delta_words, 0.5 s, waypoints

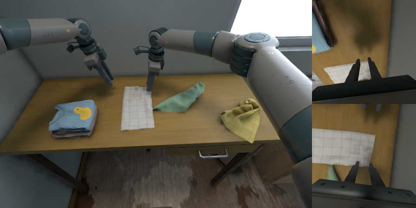R -37 542 596, -20 98 -1, -3 1 100, 38. L -226 496 584, 25 97 1, -5 0 100, 30. Base. Head -3 49. Camera 1417, 0 76 66, 100 0 0

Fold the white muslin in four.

R right 1 down 22 near 1 ccw 1 tipleft 3 L right 0 cw 1 B501500501
